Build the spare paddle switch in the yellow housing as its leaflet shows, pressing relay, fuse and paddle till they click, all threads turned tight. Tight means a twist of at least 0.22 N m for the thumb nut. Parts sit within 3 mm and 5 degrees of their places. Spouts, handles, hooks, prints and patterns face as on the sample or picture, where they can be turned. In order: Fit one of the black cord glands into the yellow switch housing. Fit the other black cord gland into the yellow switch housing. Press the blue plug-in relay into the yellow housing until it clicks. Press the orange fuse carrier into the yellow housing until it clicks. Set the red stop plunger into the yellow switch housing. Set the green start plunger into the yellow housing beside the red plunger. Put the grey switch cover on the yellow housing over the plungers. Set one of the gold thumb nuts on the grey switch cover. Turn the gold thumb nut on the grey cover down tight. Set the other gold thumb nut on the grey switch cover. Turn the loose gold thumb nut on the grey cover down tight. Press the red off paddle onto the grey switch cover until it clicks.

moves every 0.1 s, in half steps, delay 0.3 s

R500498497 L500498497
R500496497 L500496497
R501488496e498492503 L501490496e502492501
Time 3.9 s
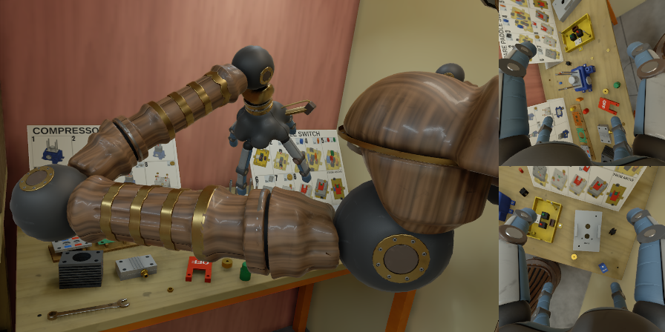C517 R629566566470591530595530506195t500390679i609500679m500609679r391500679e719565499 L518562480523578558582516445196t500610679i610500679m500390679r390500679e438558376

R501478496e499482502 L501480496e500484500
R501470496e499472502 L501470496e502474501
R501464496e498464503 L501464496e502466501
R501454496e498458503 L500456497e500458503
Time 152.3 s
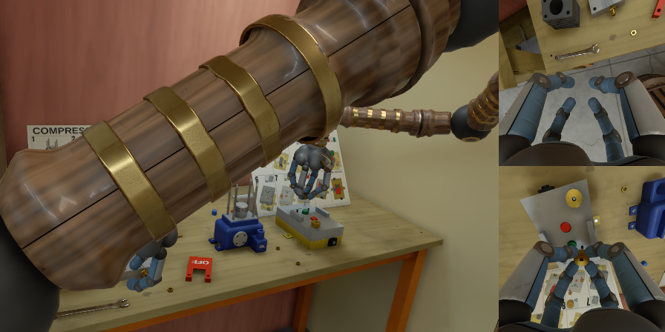C517 R560611560494599509413490549023t500478678i522499678m500521678r479500678e664530523 L450607414466591523553498585043t500531678i531500679m500469679r469500679e464534294

R510530534495500497500t500511494i484499491m500484491r516500491e464502506
R507526515500500497500i483499491m500483491r517500491e476506503
R502514501501500498500
Rt500509495i486499493m500486493r514500493
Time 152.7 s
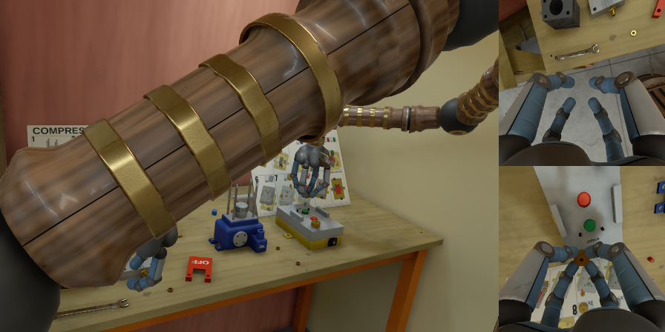C517 R565618579500600499414500550023t500478678i522499678m500521678r479500678e654528527 L450607414466591523553498585043t500531678i531500679m500469679r469500679e464534294

Rt500507496i489499494m500489494r511500494
hold
Rt500508496
hold
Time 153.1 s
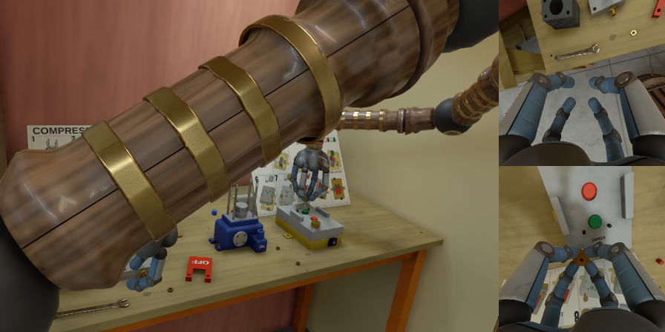C517 R566621580501600499414501550023t500478678i521499678m500521678r479500678e653528527 L450607414466591523553498585043t500531678i531500679m500469679r469500679e464534294

hold
R501498496
hold
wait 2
R501500498
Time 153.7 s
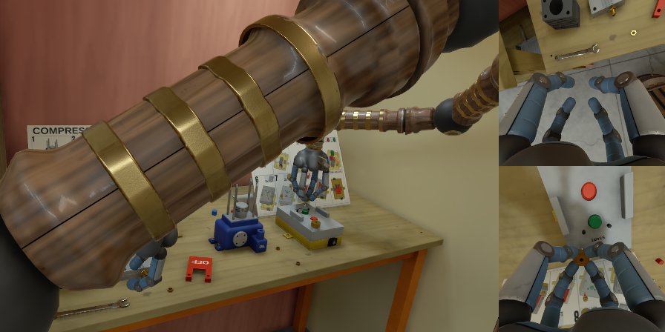C517 R566621580501600499414501550023t500478678i522499678m500521678r479500678e653528527 L450607414466591523553498585043t500531678i531500679m500469679r469500679e464534294

R501504498499500502500
R501506498
R501508498
R501508498
R501508498
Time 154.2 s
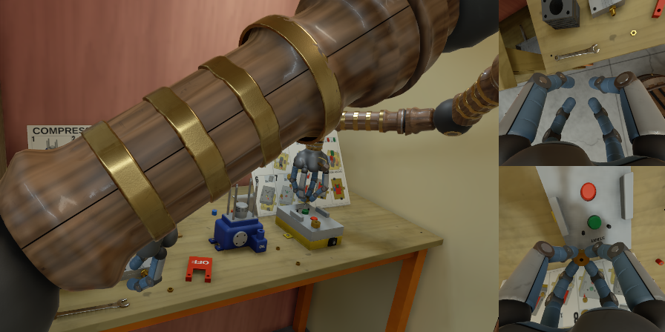C517 R565622580500600499414501550023t500478678i522499678m500521678r479500678e653529527 L450607414466591523553498585043t500531678i531500679m500469679r469500679e464534294

R501506498
R501508498
R501508498
R501506498t500509496i488500494m500488494r512501494
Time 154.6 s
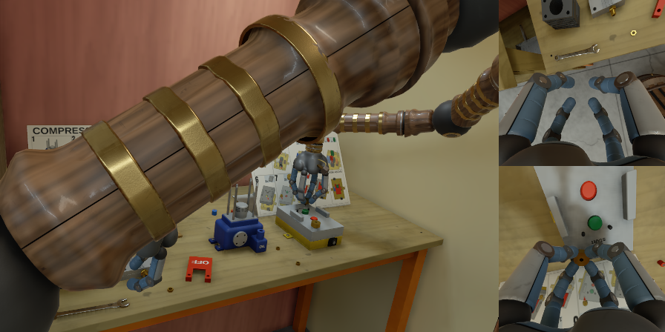C517 R565624580500600499414501550023t500478678i522499678m500521678r479500678e652530527 L450607414466591523553498585043t500531678i531500679m500469679r469500679e464534294

R501498498t500510495i486500493m500487493r514501493
Rt500511495m500486493r515501493
Ri485499492
hold
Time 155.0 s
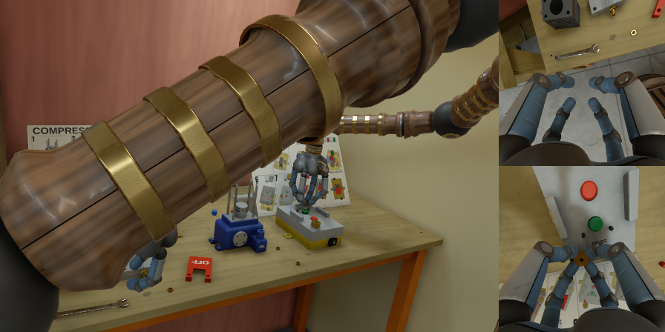C517 R566625579500600499414501550023t500478678i522499678m500521678r479500678e652531526 L450607413466591523553498585043t500531678i531500679m500469679r469500679e464534294

hold
hold
R500500500500524500500t500508496i489499495m500489495r511500495
R500500500500550500500t500509495i488499494m500488494r512500494
R500500497500572500500t500510494i486500493m499487493r514500493
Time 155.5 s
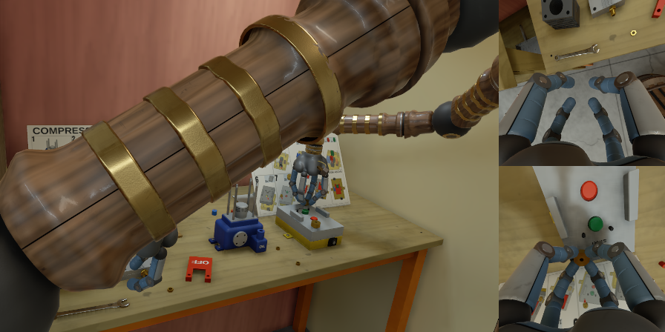C517 R566625579500600499414501550023t500478678i522499678m500521678r479500678e652531526 L450607414466591523553498585043t500531678i531500679m500469679r469500679e464534294

R500500497500590500500t500513493i483500491m499484491r516500491e492524487
R500500497500600500500
R500500497502602501500e491528484
R500498497502600501500i484500491
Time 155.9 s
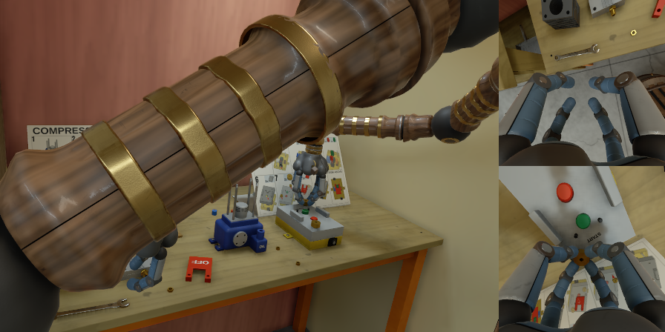C517 R566625580500600498449501586023t500478678i522499678m500520678r479500678e651535524 L450607414466591523553498585043t500531678i531500679m500469679r469500679e464534294

R500500497502600501500e490528483
R498500499500602500500
R498500499500602500500
R498500499502600501500t500508496i490500495m501489495r512500494e487530481
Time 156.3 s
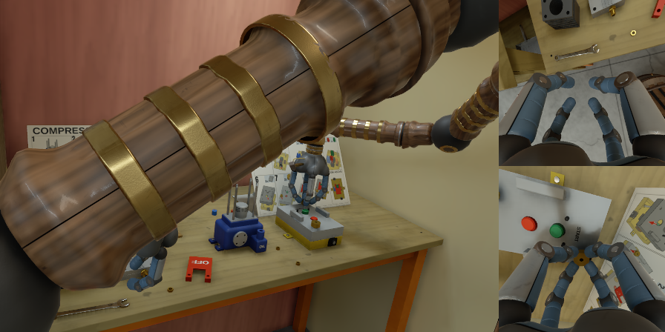C517 R566625579499600499513501599023t500478678i521499678m500520678r479500678e651540521 L450607414466591523553498585043t500531678i531500679m500469679r469500679e464534294

R498500499502600501500t500502499i498500499m500497499r503500499
R498498499502598501500t500499500i501500500m500501500r499500500e484526481
R498494499502582501500t500498500i502500500
R498488499500560500500t500498500i502499500m500501499r499499499
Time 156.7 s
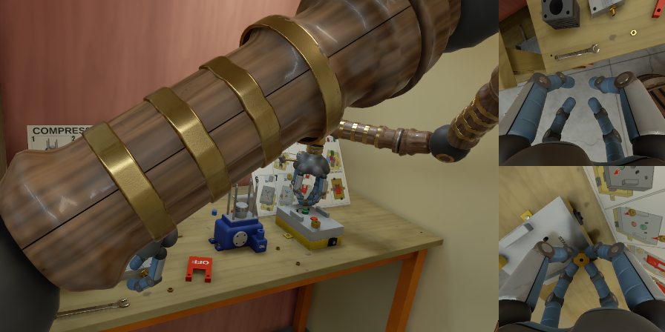C517 R566625579499600500584501555024t500478678i521500678m499521678r478500678e649548515 L450607414466591523553498585043t500531678i531500679m500469679r469500679e464534294

R500490497500534500500t500497500i503500500m500501499r499499499
Rt500495500i505500500m500505499r496499499
Ri505500501m500506500r495499500
Rt500497501i505500501m500506500
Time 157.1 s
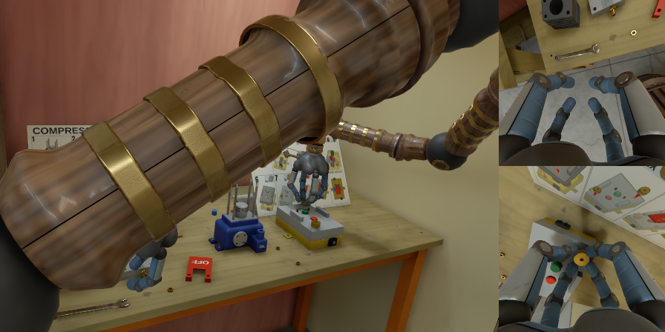C517 R565624580499600500599501513029t500476678i523499678m500525679r474501679e647551513 L450607414466591523553498585043t500531678i531500679m500469679r469500679e464534294

Rm500503501
hold
R504498498t500499500i501501500
R506498499m500499500
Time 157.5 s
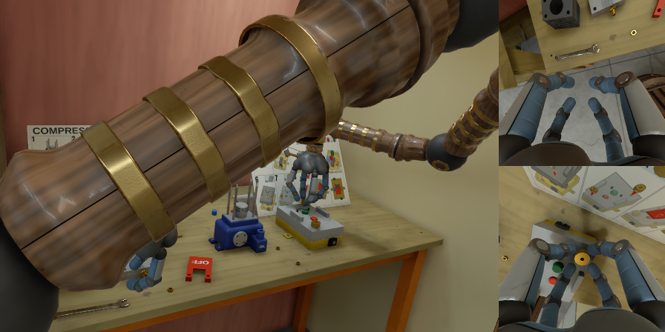C517 R565623579499600501599501511041t500470679i529499679m500531679r470500679e647552512 L450607413466591523553498585043t500531678i531500679m500469679r469500679e464534294

hold
hold
hold
R501500498500476500500
R501500498498450499500e501478520
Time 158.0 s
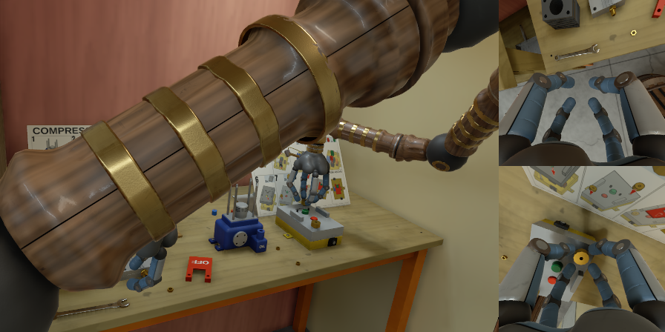C517 R566623580499600501599501511041t500470679i530500679m500530679r469500679e647552512 L450607414466591523553498585043t500531678i531500679m500469679r469500679e464534294

R501498498500426497500
R501496498500406500500e506466526
R501498498500400500500
R503498500500400500500e507466525
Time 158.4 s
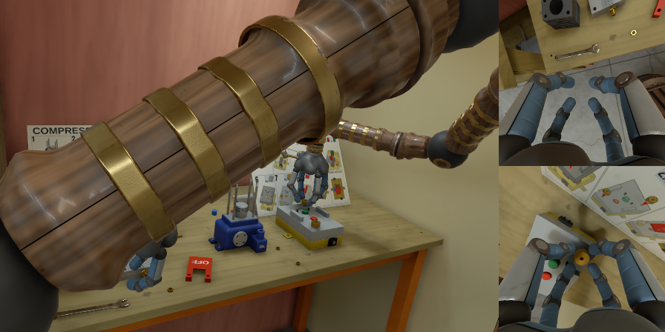C517 R566624580500600500590500544041t500470679i530500679m500530679r469500679e648549515 L450607414466591523553498585043t500531678i531500679m500469679r469500679e464534294

R502498497499400502500
R504498498499400502500e504468522
R502498497500402500500
R501498498500402500500
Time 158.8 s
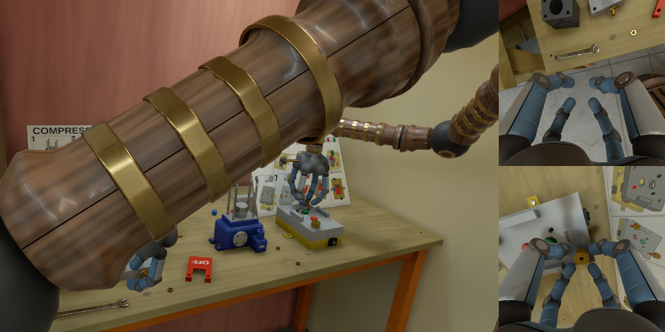C517 R566624579500600500543500590041t500470679i530500679m500530679r469500679e650544518 L450607414466591523553498585043t500531678i531500679m500469679r469500679e464534294

R501498498500400500500e497468522
R501498498500400500500
R503498500500402500500
R502498497498402499500e495468518
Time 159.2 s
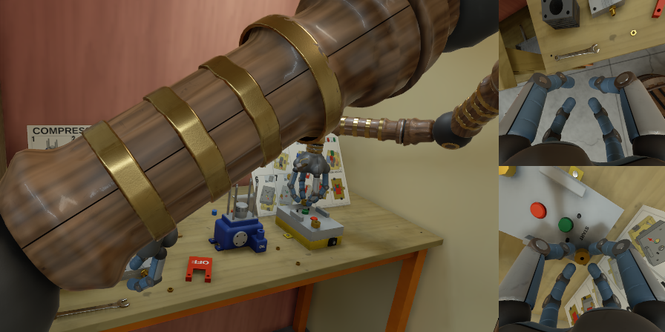C517 R566624579500600500460500592041t500470679i530500679m500530679r469500679e653535523 L450607414466591523553498585043t500531678i531500679m500469679r469500679e464534294

R501498498500400500500
R501498498500400500500
R502498497500402500500e492474514
R501496498500402500500
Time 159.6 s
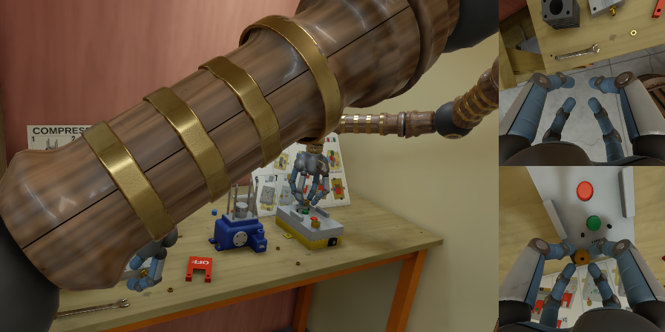C517 R566624579500600500408500539041t500470679i530500679m500530679r469500679e653529527 L450607414466591523553498585043t500531678i531500679m500469679r469500679e464534294

R501498498500404500500e490468518
R502500497500406500500e489464519
R502498497500406500500
R501498498500404500500
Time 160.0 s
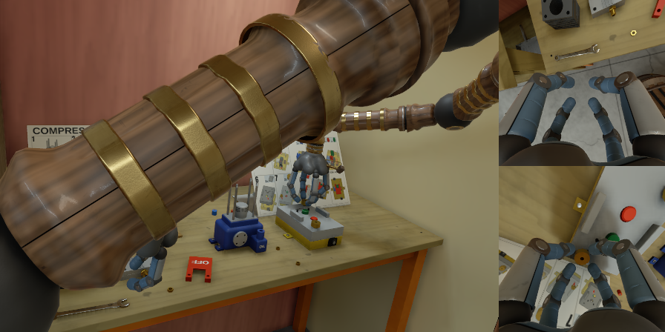C517 R566624579500600500406500466041t500470679i530500679m500530679r469500679e653523530 L450607414466591523553498585043t500531678i531500679m500469679r469500679e464534294

R501498498500404500500e489480509
R501498498500406500500t500502500i499500500m500498500r501500500
R502500497500406500500t500507500i493500500m500493500r507500500e485470514
R502502497500406500500t500509500i492500500m500492500r509500500
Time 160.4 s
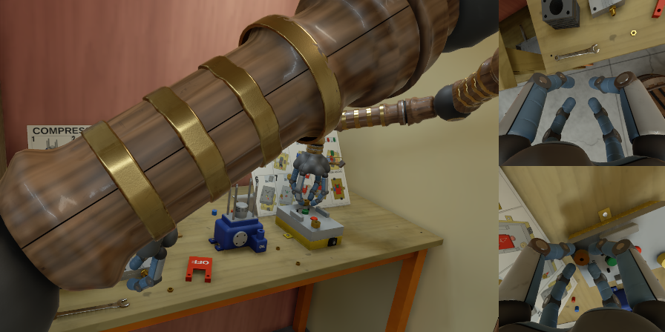C517 R566624579500600500452500412041t500470679i530500679m500530679r469500679e653517532 L450607414466591523553498585043t500531678i531500679m500469679r469500679e464534294

R501502498500414500500t500504499i494500498m500494498r506500498
R501506498500430500500t500501500i499500500m500498500r501500500e485494504
R502506497t500499500i496500501
R502502497500514500500t500506498i494500498m500493498r507500498
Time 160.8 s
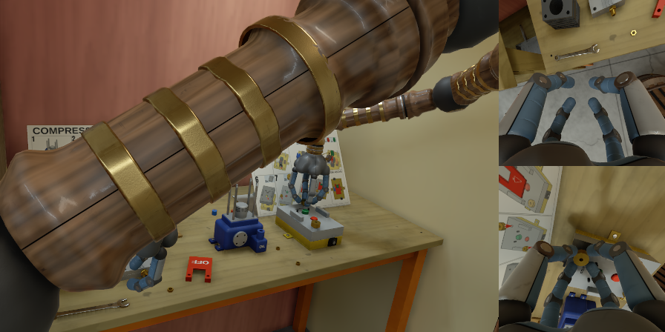C517 R566625579500600500519500402028t500476679i524500678m500524679r476500679e651513534 L450607414466591523553498585043t500531678i531500679m500469679r469500679e464534294

R501500498500556500500t500510495i487500493m500486493r514500493e501534488
R500498497500582500500t500511495i488500492r515500493e509576470
R501496498500592500500t500511495i486500492m500485492r515500492e508582464
R503496500500596500500t500512494i484500491m499484491r517500491
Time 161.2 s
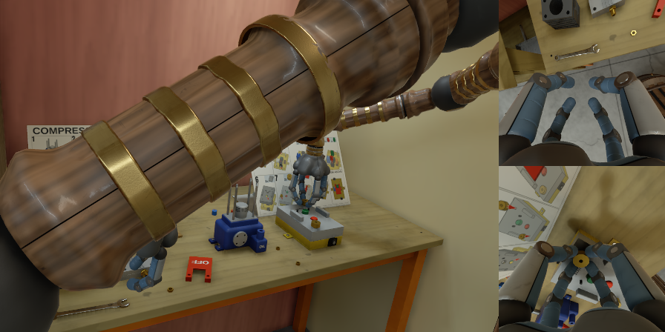C517 R566626579500600500523500403025t500477679i522500679m500522679r477500679e651512534 L450607414466591523553498585043t500531678i531500679m500469679r469500679e464534294

R503496500500596500500
R503496500501596498500r517499491
R502496497501598498500m499483490e492522490
R501496498500600500500
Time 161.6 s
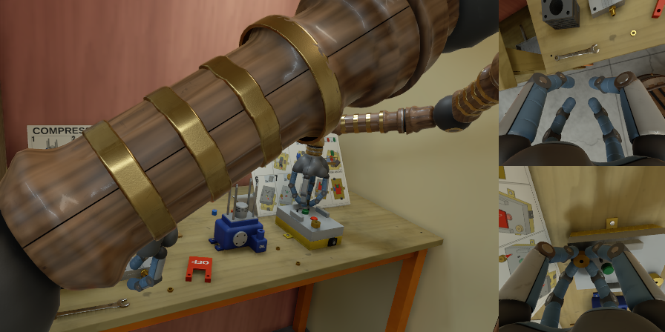C517 R566626579500600500455500411023t500478678i521500678m500521678r478500678e653526528 L450607414466591523553498585043t500531678i531500679m500469679r469500679e464534294

R503496500500600500500
R504496498500600500500e490524486
R504496498500600500500
R504496498501600498500
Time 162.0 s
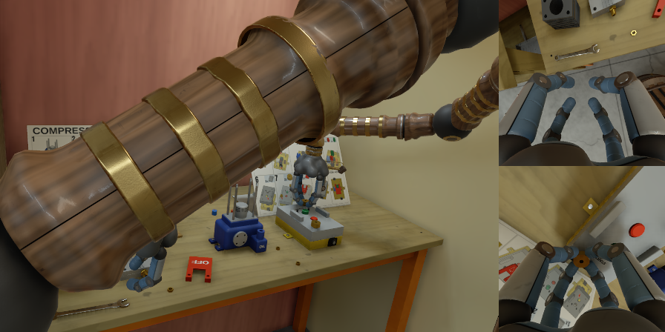C517 R566626579500600500403500474023t500478678i521501678m500521678r478500678e652534524 L450607414466591523553498585043t500531678i531500679m500469679r469500679e464534294

R504496498501600498500e488526486
R504496498500600500500
R504496498500600500500
R504496498500600500500e484524484
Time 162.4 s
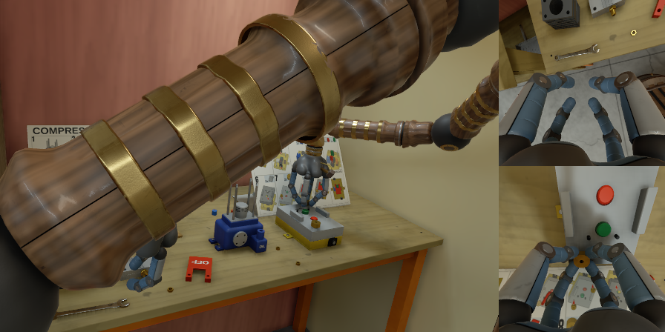C517 R566626579500600500408500539023t500479678i521501678m500521678r478501678e652539521 L450607414466591523553498585043t500531678i531500679m500469679r469500679e465534293

R504496498500600500500
R504496498500602500500
R504496498501604498500e481526482
R504496498501604498500
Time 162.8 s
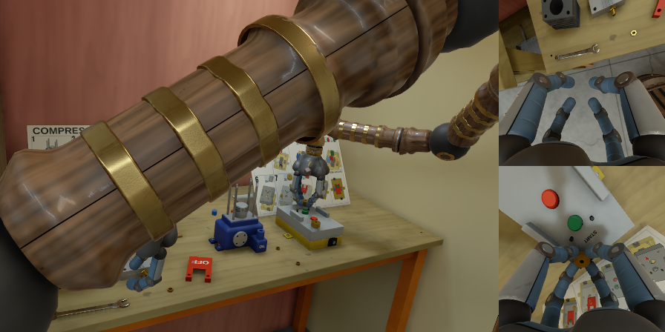C517 R566626579500600499470501595023t500479678i521501678m501521678r478501678e649547516 L450607414466591523553498585043t500531678i531500679m500469679r469500679e464534293

R504496498500604500500e479526481
R504496498500604500500i485501492m499484491r515498492
R502496497501604498500t500506497i493500496m499492496r507499496e475522480
R502496497501604498500t500501500i500501500m500501500r500501500
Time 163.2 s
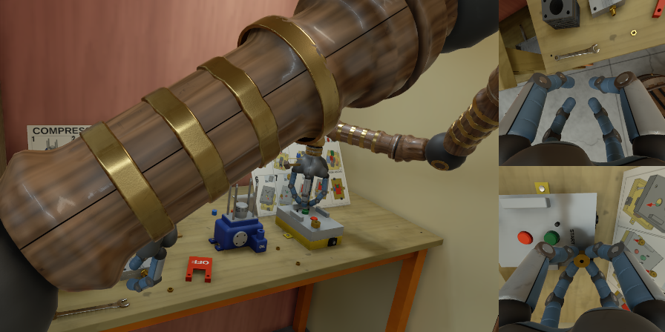C517 R566626579500600499537501593023t500478678i521500678m501521678r479501678e646552513 L450607414466591523553498585043t500531678i531500679m500469679r469500679e464534293

R502494497501592498500t500499500i501500500m500501500r499500500e478518482
R502488497503572500500t500499500i501500500m500502500r499500500
R502486497502546501500t500499499i501501499m500502500r498500500
R501492498500520500500t500498499i502501499m500503500r497500500
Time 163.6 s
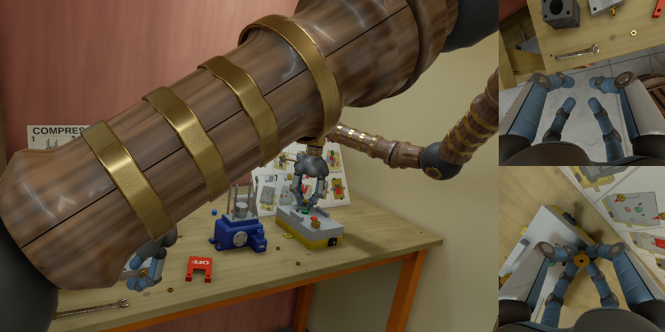C517 R566626579500600499592501539025t500477679i523500678m502522678r478501678e642558507 L450607414466591523553498585043t500531678i531500679m500469679r469500679e464534294

Rt500495499i505500499m499506500r494500500
Rt500495499
R501498498t500496500i504500501m499504501
Rt500499501m499502501r498499501
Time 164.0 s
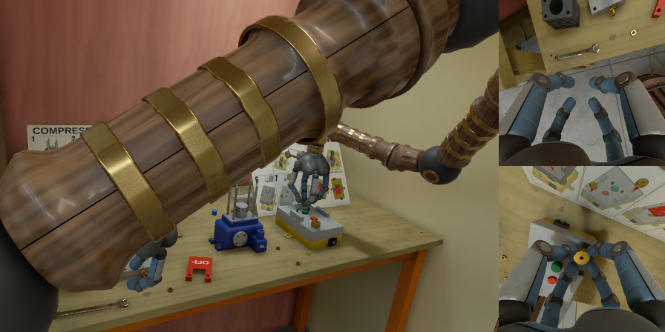C517 R566624579500600500599500511033t500473679i527500678m501526678r474501678e640560505 L450607414466591523553498585043t500531678i531500679m500469679r469500679e464534294

hold
R500496497m500501500
hold
hold
hold
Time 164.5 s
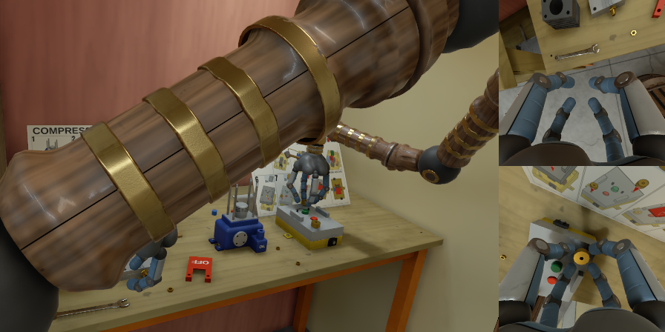C517 R566624579500600500599500511040t500469679i531500679m500530679r470500679e640560505 L450607414466591523553498585043t500531678i531500679m500469679r469500679e464534294

R503500500500478500500
R503498500500452500500e510482517
R503498500500426500500
R501498498500406500500e517472524
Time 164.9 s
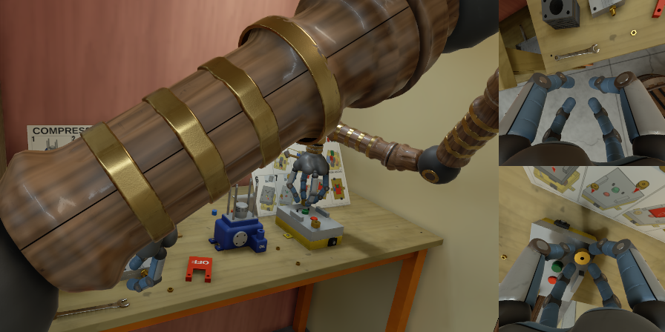C517 R566624579500600500598500518041t500470679i531500679m500530679r470500679e640560506 L450607414466591523553498585043t500531678i531500679m500469679r469500679e464534294

R501498498499396502500
R503498500499396502500e518470527
R501498498500396500500
R501498498500396500500e513466526
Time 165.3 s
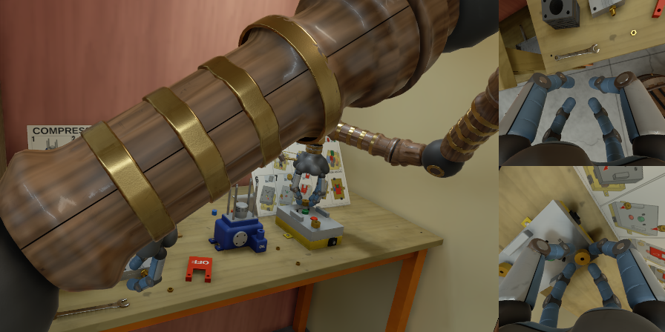C517 R566624579500600500566500575041t500470679i531500679m500530679r470500679e644554510 L450607414466591523553498585043t500531678i531500679m500469679r469500679e464534294

R501498498499396502500
R503498500499396502500
R504498498500398500500e507466525
R503496500500400500500
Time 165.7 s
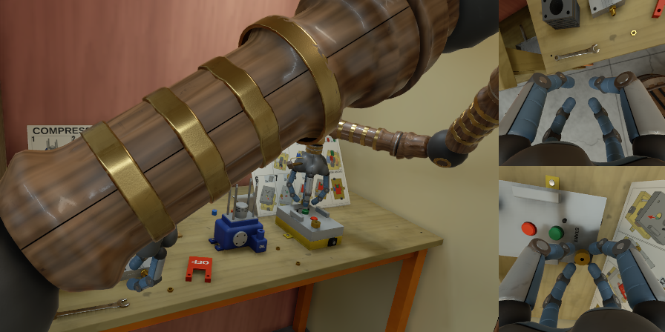C517 R566624579500600500503500600041t500470679i531500679m500530679r470500679e648550514 L450607414466591523553498585043t500531678i531500679m500469679r469500679e464534294

R501496498500400500500
R501498498498400499500e501468523
R501498498500402500500
R501498498500402500500e499466522
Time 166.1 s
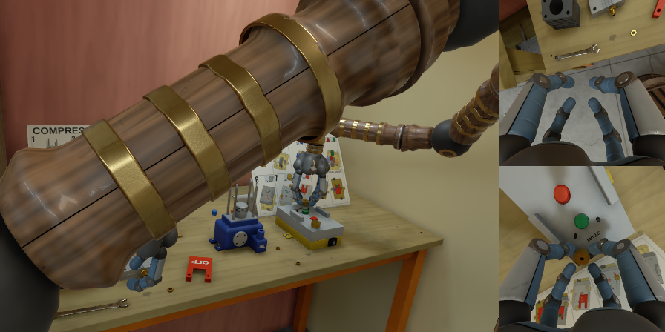C517 R566624579500600500432500573041t500470679i531500679m500530679r470500679e651543519 L450607414466591523553498585043t500531678i531500679m500469679r469500679e464534294

R501498498500400500500
R501496498500400500500
R502498497497402500500e496472517
R501498498500402500500
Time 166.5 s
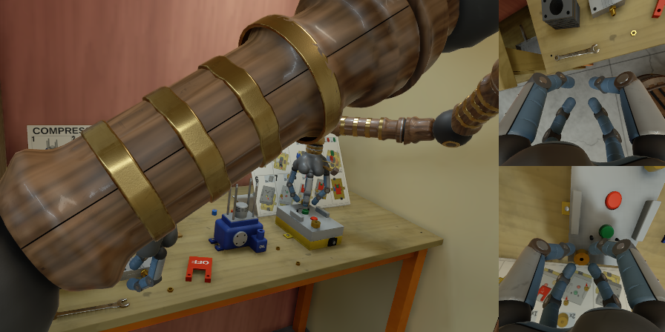C517 R566624579500600501400500496041t500470679i531500679m500530679r470500679e653534524 L450607414466591523553498585043t500531678i531500679m500469679r469500679e464534294

R501498498500400500500
R501498498500402500500e494472515
R501498498500404500500
R501496498500404500500t500505500i496500500m500496500r505500500e493466517
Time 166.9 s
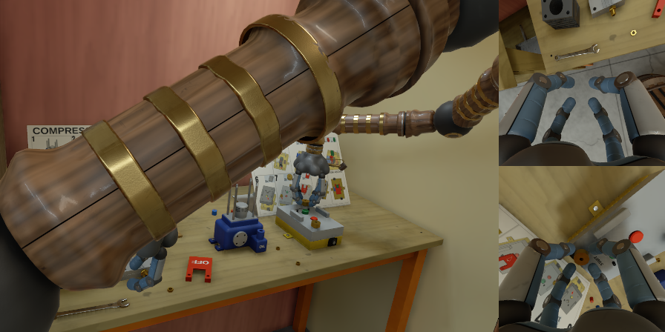C517 R566624579500600500430500429041t500470679i531500679m500530679r470500679e653529527 L450607414466591523553498585043t500531678i531500679m500469679r469500679e464534294

R502500497500406500500t500511500i490500500m500490500r510500500e489462519
R501502498500408500500t500503499i497500499m500497499r503500499e487448522
R501506498499422502500t500507497i490500496m500490496r510500496e482462519
R501506498499446502500t500510493i486500492m500486492r515501491
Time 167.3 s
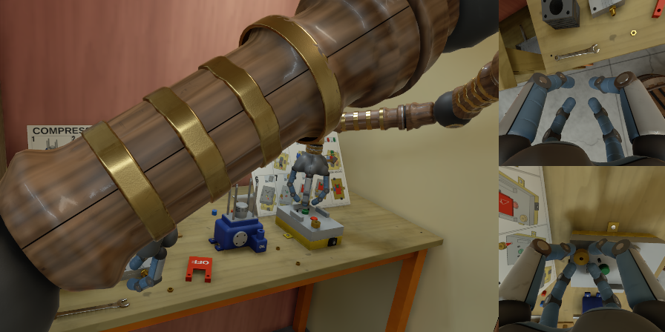C517 R566624579500600500487500401037t500472679i529500679m500529679r472500679e653524530 L450607414466591523553498585043t500531678i531500679m500469679r469500679e464534294

R502502497500492500500t500513493i482500491m500483491r518501490
R502500497500536500500t500511494m500485492r516501491
R501500498500570500500t500508496i487499494m500488494r513501494e499550480
R502500497500588500500t500510495i485499492m500486493r515501492
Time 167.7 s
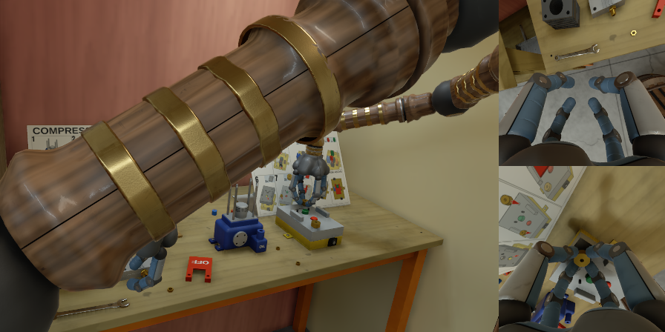C517 R566626579500600500532500405024t500478677i522501677m500521677r479499677e651516533 L450607414466591523553498585043t500531678i531500679m500469679r469500679e464534294

R502500497500596500500
R501500498500596500500
R502500497500596500500
R502500497500598500500
